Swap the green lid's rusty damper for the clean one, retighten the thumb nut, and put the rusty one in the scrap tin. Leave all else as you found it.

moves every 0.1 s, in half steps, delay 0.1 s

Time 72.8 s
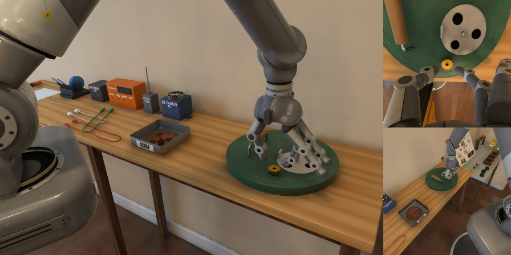C526 R549605410500600500580500440040t500467676i530619662m500530678r470625657e487466376

R500518500
R500518500
R500518500
R500518500
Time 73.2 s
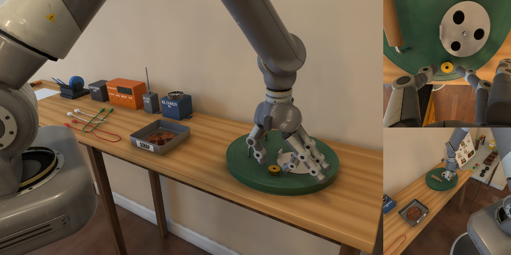C526 R549609410500600500580500440042t500466676i530619662m500531678r470625657e489468377

R500518500
R500514500e510506495
Re509502492
hold
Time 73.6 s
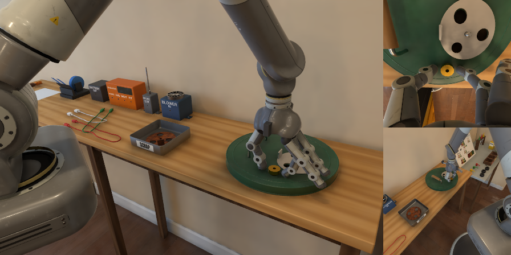C526 R549612410500600500580500440042t500466676i530619662m500531678r470625657e491470377

hold
hold
Rt500509500m500494500
Rt500511500
Rt500506500m500494500
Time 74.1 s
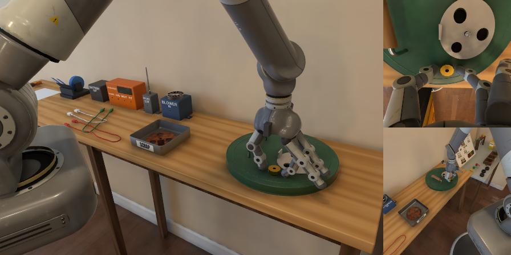C526 R549612410500600500580500440033t500471676i530619662m500527678r470625657e491470377

Rt500506500m500494500
Rt500503499m500496499
Rt500508497i500503497m500489496r500496504
Rt500512495i500499501m500482493r500493506
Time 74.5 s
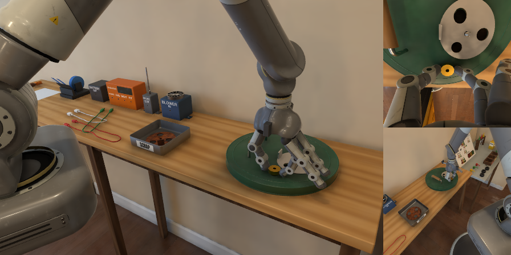C526 R549612410500600500580500440027t500475676i530619662m500525678r470624657e491470377

Rt500514495i500495504m500479492r500493506
R500486500i500494504m500479492r500492506
R500462500i500494504r500492506
R506452502502482501500i500494504r500492506
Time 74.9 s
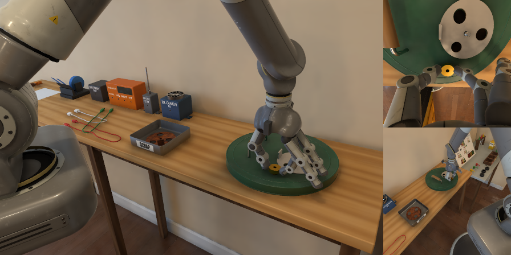C526 R549608410500600500580500440025t500476675i530611668m500524678r470615665e489468376

R515462507502454501500i500492505r500492505
R522480511500436500500i500492505r500492505
R523494513500428500500r500493504
R521498513500426500500i500495502r500493504
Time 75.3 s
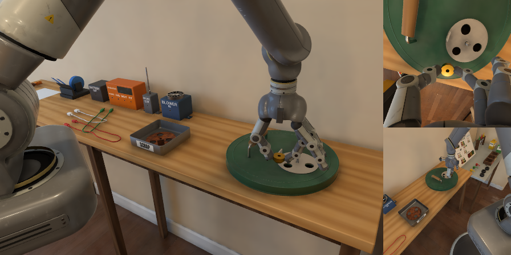C526 R553603412500600500598500481025t500476675i530604673m500524678r470605671e491468372

R523500513500426500500
R523500513500426500500i500497502r500495503
R523500513500426500500i500495502r500496502
R522500511500426500500
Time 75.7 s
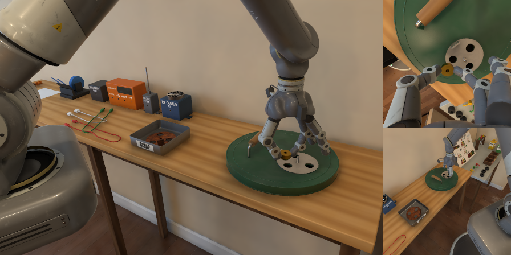C526 R558603415500600500593500537025t500476675i530599675m500524678r470599675e496472369

R524498512501426498500i500498501
R523500513501426498500i500498501r500499500
R521500513500424500500
R522500511500426500500r500498500
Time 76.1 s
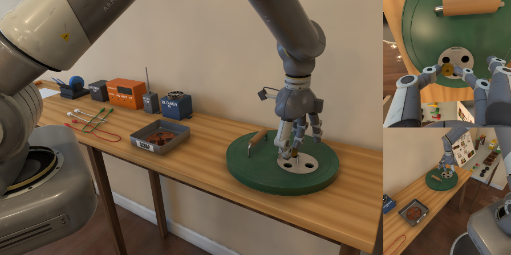C526 R563603418500600500557500582025t500476675i530595676m500524678r470597676e501476366

R523498513500428500500
R519500512500436500500
R516500509501446498500
R511504505501462498500
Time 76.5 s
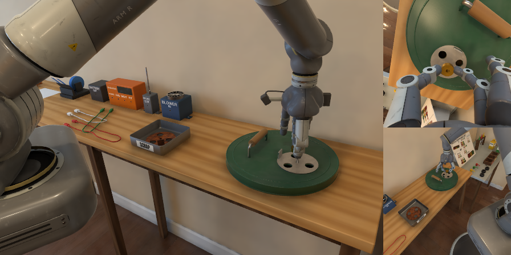C526 R567603420500600500511500599025t500476675i530595677m500524678r470595676e505481364

R505510504500482500500
R502512501500494500500
R500506500
hold
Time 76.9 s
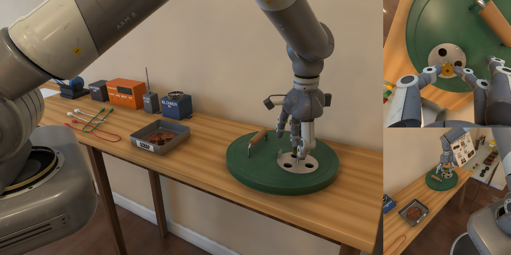C526 R568605421500600500502500600025t500476675i530595677m500524678r470595676e506483364

hold
hold
R500502500
R499504497
R499506497
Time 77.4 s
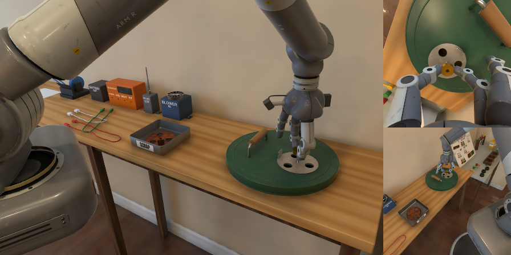C526 R568605421500600500502500600025t500476675i530595677m500524678r470595676e506483364

R501508498
R500510500
R500510500
R500510500
